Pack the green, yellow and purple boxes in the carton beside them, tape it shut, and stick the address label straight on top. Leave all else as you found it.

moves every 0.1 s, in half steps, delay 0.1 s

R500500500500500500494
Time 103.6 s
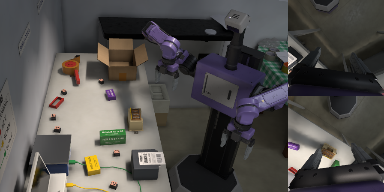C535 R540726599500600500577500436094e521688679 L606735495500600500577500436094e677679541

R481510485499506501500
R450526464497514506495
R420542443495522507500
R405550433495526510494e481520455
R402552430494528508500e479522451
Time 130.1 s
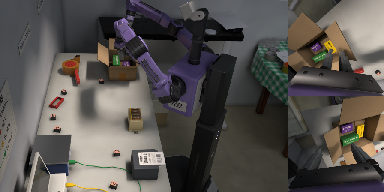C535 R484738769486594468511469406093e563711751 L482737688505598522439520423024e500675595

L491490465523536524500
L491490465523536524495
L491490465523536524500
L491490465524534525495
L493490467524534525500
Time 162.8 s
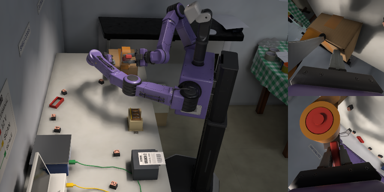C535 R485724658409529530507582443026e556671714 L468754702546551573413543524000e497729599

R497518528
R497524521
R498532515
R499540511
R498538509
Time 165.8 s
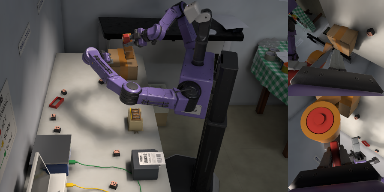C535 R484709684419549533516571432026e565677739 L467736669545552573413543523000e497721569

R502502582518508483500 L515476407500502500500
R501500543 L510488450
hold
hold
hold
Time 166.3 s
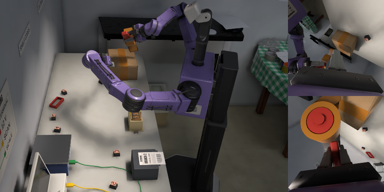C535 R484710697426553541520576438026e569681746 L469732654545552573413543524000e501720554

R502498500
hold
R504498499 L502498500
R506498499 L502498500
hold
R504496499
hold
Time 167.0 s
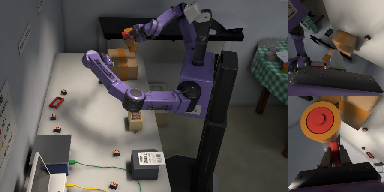C535 R484710697426553541520576438026e569681746 L470732654545552573413543524000e501719554

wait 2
B500500502
B500500510
B499500524
L501500496 B499500538
R501498494504500499500 B499500550
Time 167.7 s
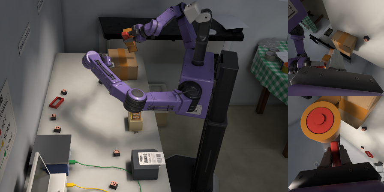C535 R483710694424553539521576438026e566681745 L469732651543552574412543521000e503719551

B499500560
R499498496 L499500496 B498500570
B498500576
L502498496500498500500 B498500580
B498500582
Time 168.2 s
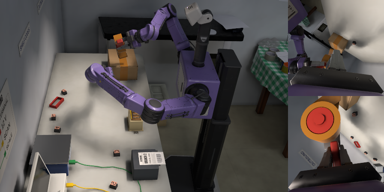C535 R474710667418553522535576445026e544681735 L470732623526552581410543502000e525719533

B498500582
B498500579
B498500573
B498500565
L501498502 B499500556
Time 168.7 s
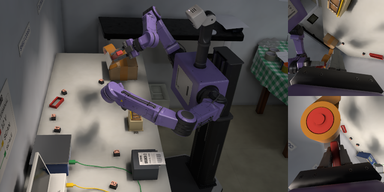C535 R471710632415553498548576457026e520681717 L480732587502552586413543476000e558719516

B499500545
L499500504 B499500532
R500498504 L498500504500502500500 B500500518
hold
R499498506 L498500504
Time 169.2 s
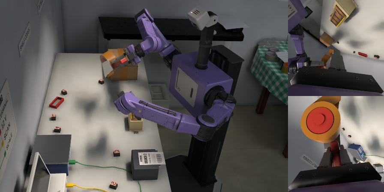C535 R474710613416553486554576464026e510681705 L489732571490552585417543464000e576719512

L498500504
hold
hold
hold
hold
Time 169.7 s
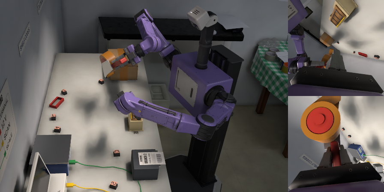C535 R474710614416553486554576464026e510681705 L488732571490552585417543465000e575719512

R476520533512498492500 L520498485507486494510
R452542564522494481500 L539496467514474489509
R431562590530492472500e471570570 L554496452521462483500
R426566596531492470500e473574567 L560494450522460481504
R426566598533494471500e479570556 L560496450522460481500
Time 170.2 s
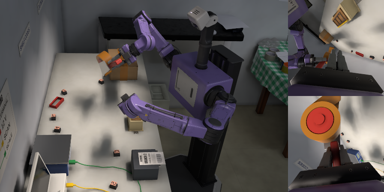C535 R467716622422561489562574473026e507687712 L493731567483547586424549458008e585721507

R427566599533494471500 L559496447522460481504
R429564600534494469500 L559496445522460481500
R429564600534494469500 L559496445523460482504
R427562599534494469500 L559496447523460482500
R427562599533492471500 L557498446522462481504
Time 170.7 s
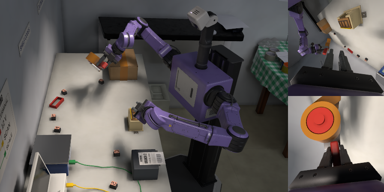C535 R451730643438579501578562492026e504701723 L506730556462537585446566447020e609724501

R427560599533492471500e489536510 L556498448522462481500
R427560599533492471500 L553498449522462481504
R427560601535494472500 L550498452522460481500
R427558601535494472500 L551498450522460481505
R427556599535494472500 L558498445522460481500
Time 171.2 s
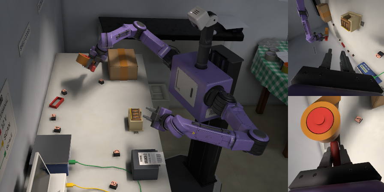C535 R435744664457589517590542510026e502708725 L517730545442530576472580447028e632729504

R427556599533492471500 L567500438522460481505
R427556599533492471500e470518465 L571500435522460481500
R427556599535492472500e465522456 L569504434522462481504e589522555
R429558595535494472500 L567512438522462481500
R434564589534494473500 L565520437522462481500
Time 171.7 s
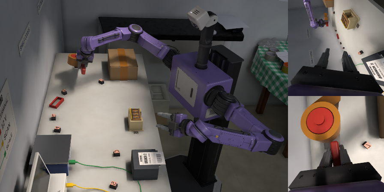C535 R419757685476590535596517523026e496712719 L531730533425528560499590457042e652736513

R449576565525496483500 L562528440522460481500
R469584541517496492500 L559534441522460481500
R484576517 L559540445522460481500
R495560506 L560544444522460481500
R499536497 L562548444522460481500
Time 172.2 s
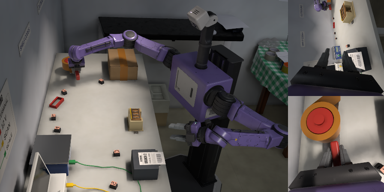C535 R409774698487586549596499527026e490718710 L544736520414530541521594475042e668738527

R500520496499500502524 L564552441522460481500
L565556442522460481500
L562552444519462482500
R500502500 L542536460513474486500
hold
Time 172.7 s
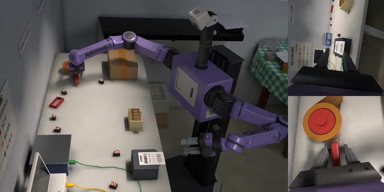C535 R409779698486587548596500528050e490720710 L557747508409537520538593500042e677736543

L505506494502496496500
hold
hold
hold
hold
R498500499 L498500499
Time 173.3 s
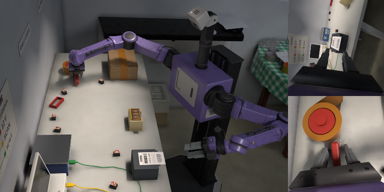C535 R408779698486586548596500528050e490720710 L560749506410540516541591504042e678735545

hold
hold
hold
R500454500e500490500 L460524506
R501408498e504474500 L422548513
R499370497e506464496 L391566519
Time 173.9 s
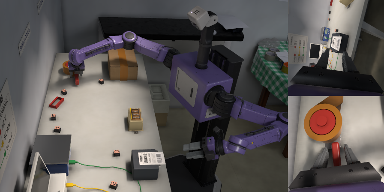C535 R408776698486586548596500528050e490719710 L557751506410540516541591504042e678734544

R500362496 L390566517
R503364488500502500500 L410552515
R512374473497504501500 L433536514
R526406437488508503500 L461520509
R537442403480512506500e504466480 L478510505499500502460
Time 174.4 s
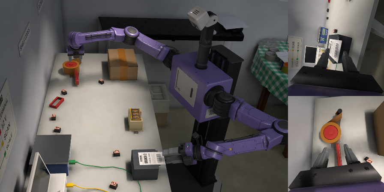C535 R409748695486587547596501527050e491710708 L537762509410540516541591505042e667733527

R545476375473514507500e503476484 L491504500499500502460
R549494366473516507500e503480484 L497498501500500500476
R550502364471516507500e502480481 L504486502
R548502362471518507500e502480477 L510470502
R551500361471518507500e501482474 L516452503
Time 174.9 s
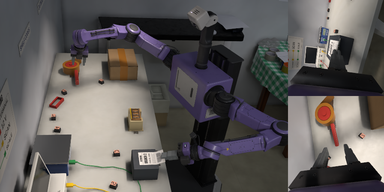C535 R419744669485594532598510515050e492704704 L535762509409539516540591504000e665732525

R552498363470516509500e501484474 L518440504
R550500363470516509500e500486471 L514432502
R548502362468516508500e500486471 L507422499
R547502359469516506500e498488466 L503410499
R548500362470516508500e498488464 L502402501
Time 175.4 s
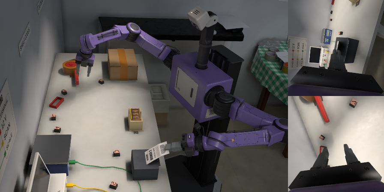C535 R430743641482598513598518500050e493700698 L538748510410540516541591504000e668731527

R550500363470516508500e498490460 L502396501
R547500370471514507500e500490461 L499400502
R533500407479510504500e500494470 L498428499
R516502450e500498485
R505502485495502502500 L499490502
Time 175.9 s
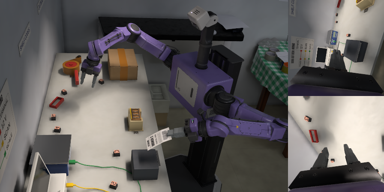C535 R439743615478598497597521487050e493698690 L538729510410540516541591504000e666728525

hold
hold
hold
hold
hold
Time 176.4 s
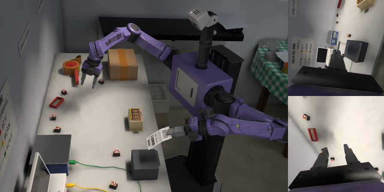C535 R439743614478597496597522486050e493698689 L538728510410540516541591504000e665728525

B500500498
B500500492
B500500482
B500500471
R498500504 L497500501 B500500461
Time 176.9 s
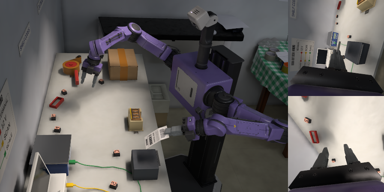C535 R439743619478597497596522483050e494698692 L535728512410539519541591503000e663728524

B500500453
L497500501 B500500445
R499500502 B500500437
R499500502 L499498502 B500500430
R499500504 L499498504 B500500425
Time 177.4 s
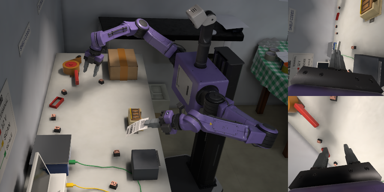C535 R438743650477597501591522465050e505698709 L512728526415539536541591496000e643728514

B500500420
L500500502 B500500416
B500500414
B500500413
B500500413
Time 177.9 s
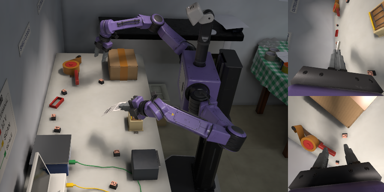C535 R449743696479597507578521441050e529698733 L484728556429540558538591484000e607728507

B500500413
B500500416
B500500419
B500500424
B500500429
